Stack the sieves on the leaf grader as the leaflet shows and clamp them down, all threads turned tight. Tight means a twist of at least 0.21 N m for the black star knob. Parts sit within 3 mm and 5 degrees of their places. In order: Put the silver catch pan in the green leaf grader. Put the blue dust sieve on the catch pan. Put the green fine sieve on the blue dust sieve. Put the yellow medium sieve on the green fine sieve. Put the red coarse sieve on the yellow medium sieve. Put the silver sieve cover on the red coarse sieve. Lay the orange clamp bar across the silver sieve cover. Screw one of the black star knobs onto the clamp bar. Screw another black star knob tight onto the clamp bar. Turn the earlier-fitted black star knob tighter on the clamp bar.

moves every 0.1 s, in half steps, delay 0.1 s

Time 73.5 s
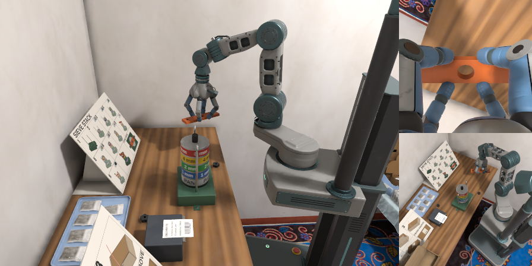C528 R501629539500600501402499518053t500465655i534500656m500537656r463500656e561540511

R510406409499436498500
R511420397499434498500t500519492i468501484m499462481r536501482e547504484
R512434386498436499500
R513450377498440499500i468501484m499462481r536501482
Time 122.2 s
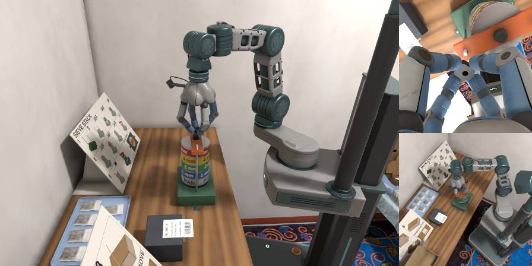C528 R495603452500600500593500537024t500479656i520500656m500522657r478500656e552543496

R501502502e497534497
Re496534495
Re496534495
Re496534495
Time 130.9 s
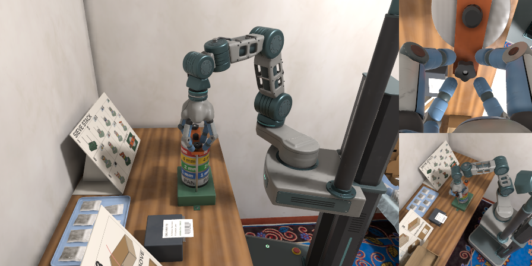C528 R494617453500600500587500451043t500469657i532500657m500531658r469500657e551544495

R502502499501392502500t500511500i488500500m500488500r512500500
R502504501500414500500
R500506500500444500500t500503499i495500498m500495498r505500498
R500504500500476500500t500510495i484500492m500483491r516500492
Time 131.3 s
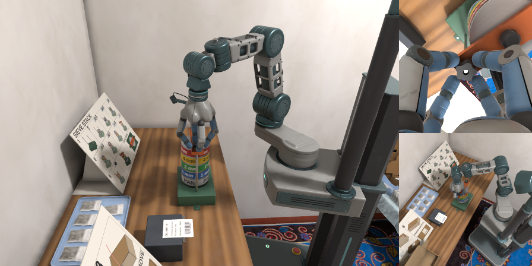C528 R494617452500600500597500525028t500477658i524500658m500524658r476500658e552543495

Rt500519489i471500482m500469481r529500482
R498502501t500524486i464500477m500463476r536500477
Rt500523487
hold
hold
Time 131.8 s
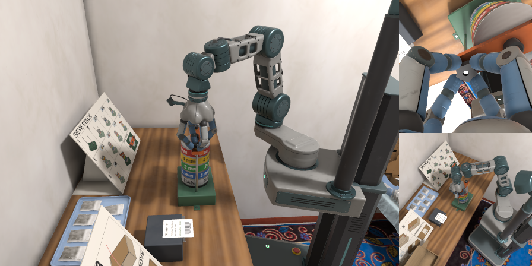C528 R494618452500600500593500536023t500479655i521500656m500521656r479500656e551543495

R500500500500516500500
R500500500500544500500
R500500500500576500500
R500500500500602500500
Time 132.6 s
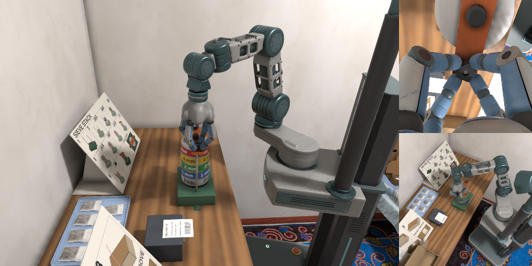C528 R494618452500600500578500438023t500479655i521500656m500521656r479500656e552543495

R500500500500622500500
R500500500500622500500
R500500500500620500500
R500500500500622500500
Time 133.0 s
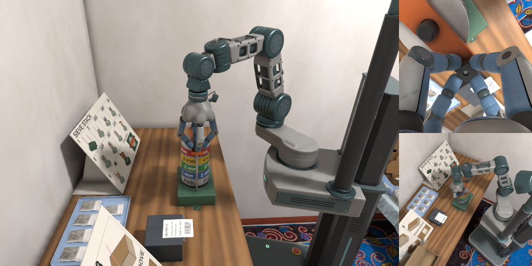C528 R494618452500600500502500400023t500479655i521500656m500521656r479500656e552544495

R500500500500622500500
R500500500500620500500
R500500500500620500500
R500500500500622500500e502506499
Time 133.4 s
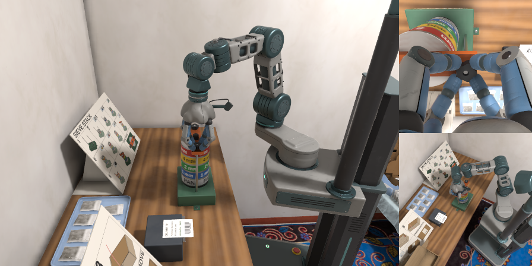C528 R494618452500600500425500434023t500479656i521500656m500521656r479500656e552544495

R500500500500622500500
R500500500498622501500
R498500501498620501500
R498500501500620500500
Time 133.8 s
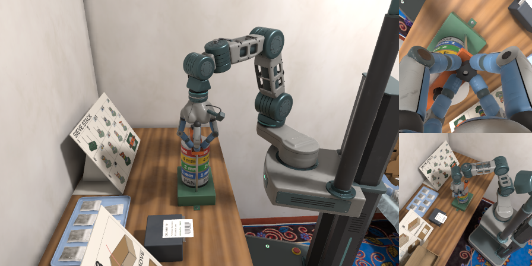C528 R494618452500600500401500516023t500479656i521500656m500521656r479500656e552544495

R498500499500622500500
R498500501500622500500
R498500501498622501500e502506501
R498500501498622501500
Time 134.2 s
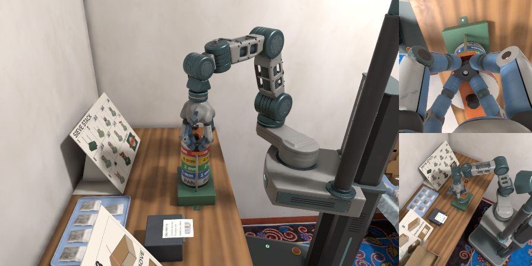C528 R495618452500600500449500586023t500479656i521500656m500521656r479500656e552544495

R498498501500622500500
R498500501500622500500t500521489i467500479m500466478r533500479
R498498501500608500500t500510495i483500491m500482491r517500491
R500498500499586502500t500499500i501500500m500501500r499500500
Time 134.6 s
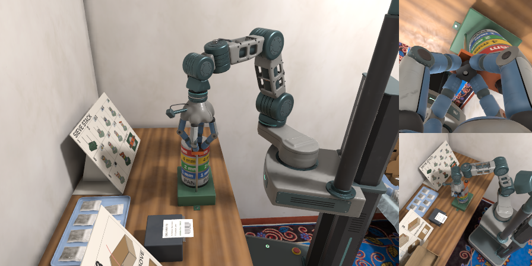C528 R494618452500600500533500594023t500479656i521500656m500521656r479500656e552545495

R498498501500538500500t500498500i502500500m500502500r498500500
R500498500500482500500t500496500i504500500m500504500r496500500
R500500500500432500500t500493500i506500500m500507500r494500500
R500502500500398500500t500493501i507500501m500508500r493500500
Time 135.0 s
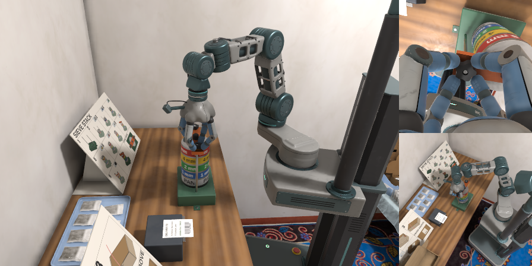C528 R494617452500600500545500589031t500475656i525500656m500525657r475500657e552545495

R500502500500382500500m500505500e502504499
R500502500500380500500t500498501r497500501
R502502501500380500500
R500502500500378500500i501500500
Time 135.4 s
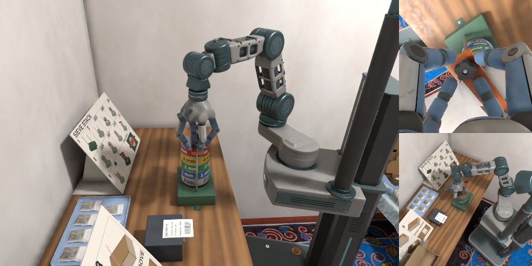C528 R494617452500600500464500593043t500469657i530500657m500531657r469500657e552545495

R498504501500378500500
R500502500500380500500
R500502500500380500500
R500502500500378500500
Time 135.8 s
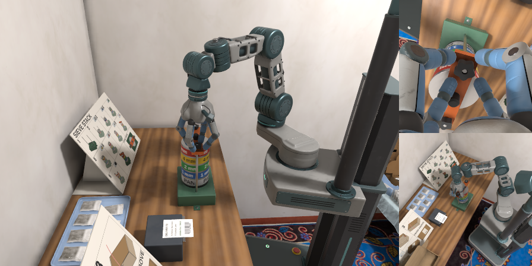C528 R494617452500600500405500532044t500469657i531500657m500531657r468500658e552544495

R500502500500378500500
R500502500500380500500
R502504499502380499500
R500502500502380501500e503504497
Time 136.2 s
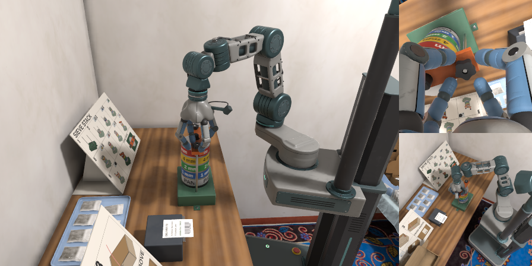C528 R494617452500600500415500448044t500469657i531500657m500531657r468500658e552544495

R500502500500378500500
R502502501500378500500
R500502500500380500500
R499502498500380500500
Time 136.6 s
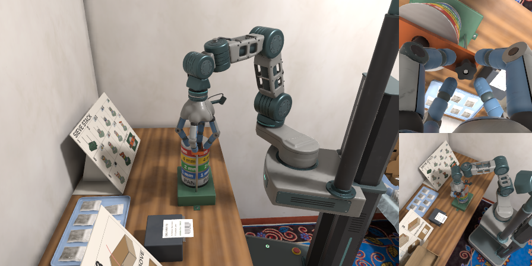C528 R494617452500600500486500401044t500469657i531500657m500531657r468500658e552544495

R500502500500378500500
R500502500501378502500
R500502500501380502500
R502502499500380500500
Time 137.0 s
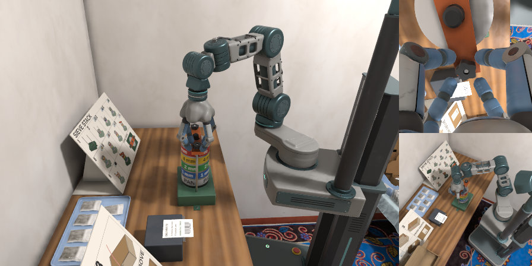C528 R494617452500600500567500426044t500469657i531500657m500531657r468500658e551543495

R500502500500380500500
R500502500500378500500r502500500
R500502500501392502500t500511501i489500501m500489501r512500500
R500504500501414502500
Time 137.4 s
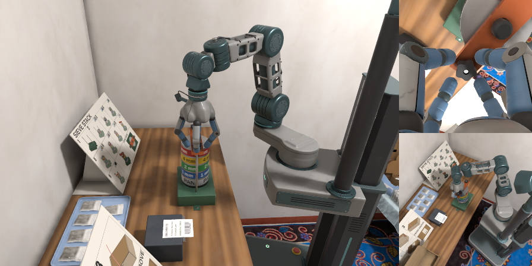C528 R494617452500600500600500503043t500469657i531500657m500531657r470500658e551543495

R500504500500444500500t500505500i493500500m500490500r506500500e502506499
R500504500t500502499m500497499r502500499
R501504502500494500500t500508496i488500494m500489494r512500494
Rt500514494i480500490m500481490r520500490
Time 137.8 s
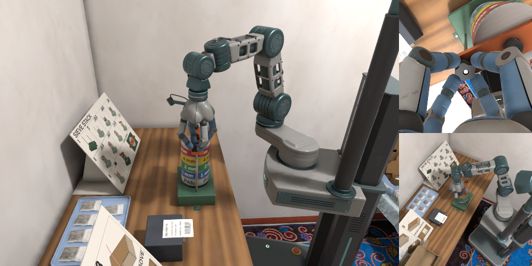C528 R494617452500600500593500536027t500477658i524500658m500523658r477500658e551544495

Rt500514493i479500489m500480489r521500489
R500502500500508500500t500515493i477500488m500477488r523500488
R500502500500532500500
R500500500500560500500t500515492i477500487r524500487
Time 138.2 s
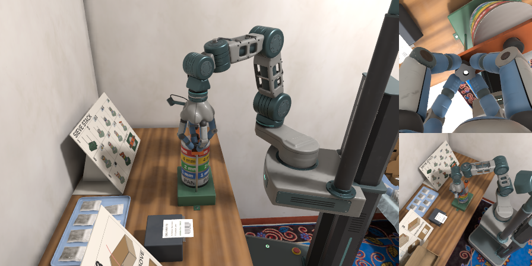C528 R494618452500600500595500532024t500479657i522500657m500522657r479500657e551544495

R500502500500588500500t500516491i475500486m500475486r525500486
R500502500500610500500t500519490i472500484m500472484r528500484
R500500500500620500500t500521488i468500480m500468480r532500480
R500500500500622500500t500523487i465500477m500465477r535500477
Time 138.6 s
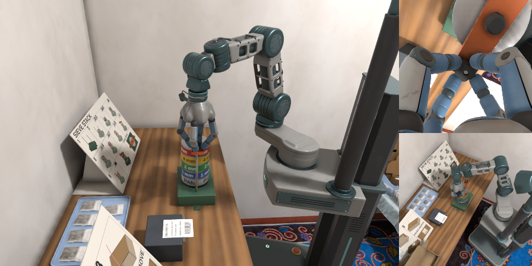C528 R494618452500600500594500466023t500479657i522500657m500522657r479500657e551543495

R500502500500622500500
R500500500500620500500
R500500500500620500500e502506499
R500500500500622500500
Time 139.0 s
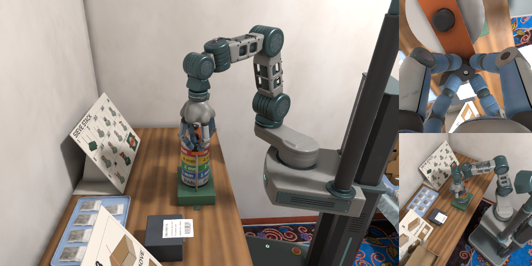C528 R494618452500600500534500406023t500480657i522500657m500522657r479500657e552543495

R500500500500622500500
R499502498500622500500
R499500498500622500500
R499500498500622500500
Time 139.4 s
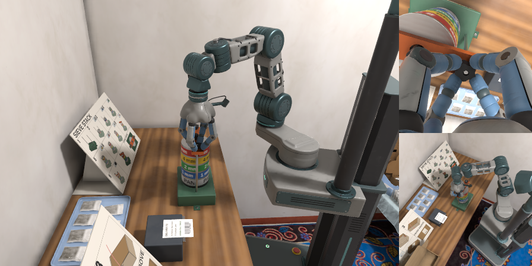C528 R494618453500600500449500414023t500479657i521500657m500522657r479500657e552544495

R498502499500620500500
R498500499498620501500
R498500499498622501500e502506501
R498500499500622500500
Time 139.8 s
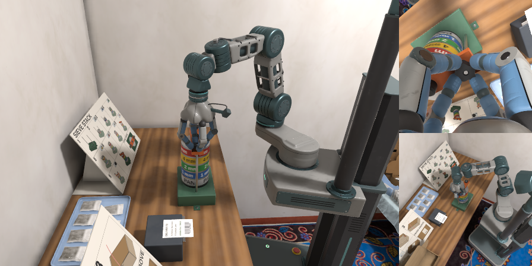C528 R495618452500600500401500483023t500479657i521500657m500521657r479500657e552544495

R498500499500622500500
R498502499498622501500
R498500501498622501500
R498500501500620500500
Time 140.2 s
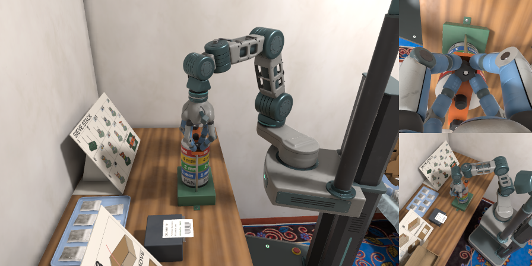C528 R495618452500600500425500566023t500479657i521500657m500522657r479500657e552545495

R498502501500620500500
R498500501500622500500e502506499
R498500501500622500500
R498502501501618502500t500517492i474500485m500474485r526500485
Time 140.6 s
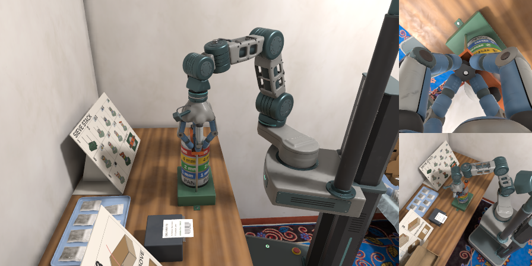C528 R495618452501600500502500600023t500479657i521500657m500522657r479500657e552545495

R498502501501598502500t500505498i492500497m500492497r508500497
R498500501498568501500t500499500i501500500m500501500r499500500
R498500501498510501500t500497500i503500500m500503500r497500500
R500500500500454500500t500495499i505500499m500505499r495500499
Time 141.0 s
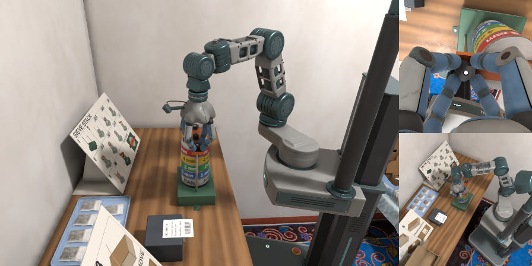C528 R494618452500600500558500581027t500478657i523500658m500524658r477500658e552545495

R500500500500412500500t500491500i509500500m500508500r492500500
R501502502500390500500i507500500m500507500r493500500
R501502502500380500500m500504500
R500502500500378500500m500501500
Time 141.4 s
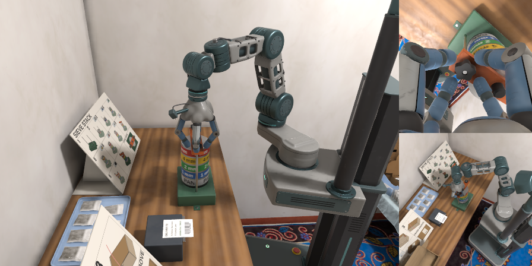C528 R494618452500600500497500600043t500469657i531500657m500531657r469500657e552545495

R500502500500378500500e502506499
R502504499500378500500
R502502499501380502500
R498502499501380502500
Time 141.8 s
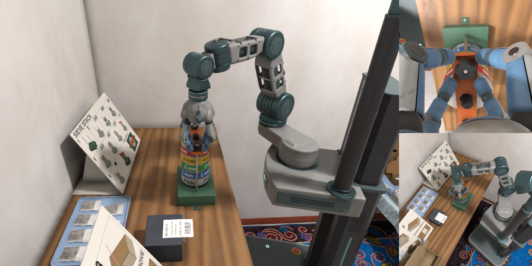C528 R495617452500600500421500561044t500468657i531500657m500532657r468500657e552545495

R500504500502380499500
R501502502502380499500
R500502500500378500500
R500502500500378500500
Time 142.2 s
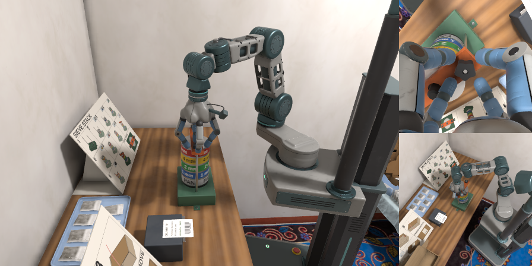C528 R494617452500600500402500479044t500468657i531500657m500532657r468500657e552544495

R500502500500380500500
R500502500500380500500
R500502500500378500500
R500502500502378499500
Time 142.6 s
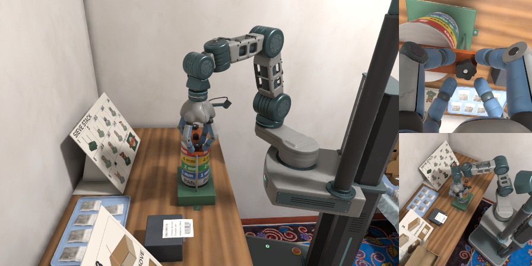C528 R494618452500600499454500411044t500468657i531500657m500532657r468500657e552544496

R502502499502380501500
R500504500501380502500e504504499
R500502500500380500500
R502502501500380500500
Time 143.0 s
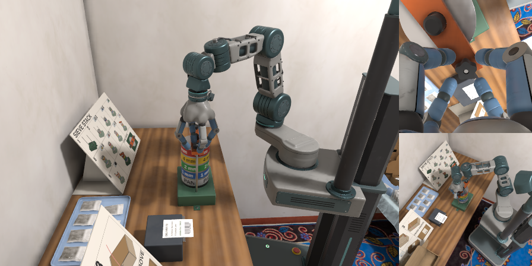C528 R494618452500600500538500408044t500468657i531500657m500532657r468500657e552544495

R499502498500378500500
R500502500500378500500
R500502500500380500500
R500502500501384502500t500506500i494500500m500493500r507500500
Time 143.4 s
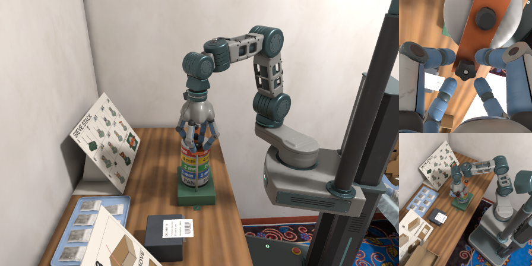C528 R494617452500600500595500470044t500468657i531500657m500532657r468500657e551543495

R500504500501402502500t500511500i489500500m500488500r512500500
R501504502500428500500t500511500i489500500r511500500
R500504500500460500500t500506498i489500496m500489496r511500496
Rt500513493i478500488m500477487r523500487
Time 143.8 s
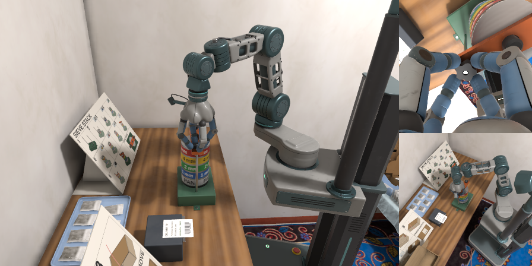C528 R494618452500600500595500533026t500478658i523500658m500523658r476500658e551543495

Rt500519489i470500481m500469480r531500480
Rt500515492i476500486m500475485r525500485
Ri475500486
R500500500500518500500
R500500500500544500500
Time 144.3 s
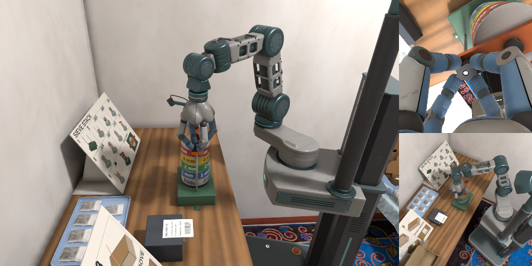C528 R494618452500600500594500535023t500479656i522500656m500522657r478500657e551543495

R500500500500576500500
R500500500500602500500t500517491i472500483m500471483r529500483e502506501
R500500500500616500500t500519489i469500480m500468479r532500479
R500500500500620500500t500521487i465500476m500465476r535500476
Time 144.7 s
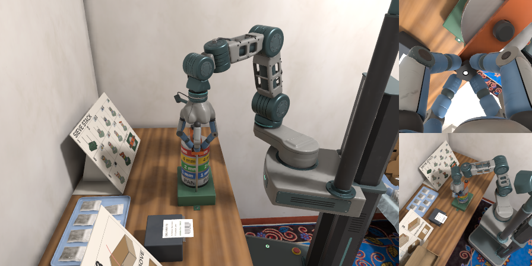C528 R494618452500600500599500486023t500479656i522500656m500521657r478500657e551543495

R500500500500620500500
R500500500500620500500t500521488
R500500500500622500500
R500500500500622500500
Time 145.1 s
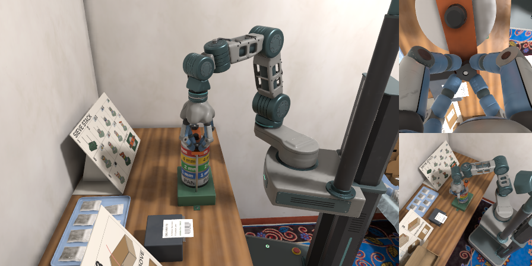C528 R494618452500600500554500416023t500479655i521500656m500521656r479500656e551544495

R500500500500622500500e502506499
R500500500500620500500
R500500500500620500500
R498500499500620500500
